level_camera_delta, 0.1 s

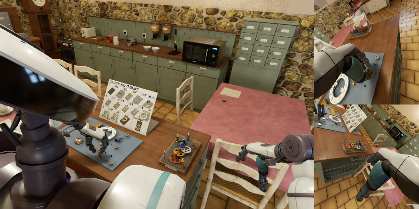R 384 586 511, 0 100 0, -21 1 98, 119, tips 21 -14 152, 30 130 154, 6 130 155. L -301 762 790, -1 100 0, -98 -1 -19, 19, tips 21 -38 154, 34 -78 155, 9 -78 155. Base. Camera 837, 2 50 86, 100 -3 0

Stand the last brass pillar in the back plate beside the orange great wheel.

R500500500t500500500i500500500 L500504501500500500499t500500500i500501500m500500500 B500500500
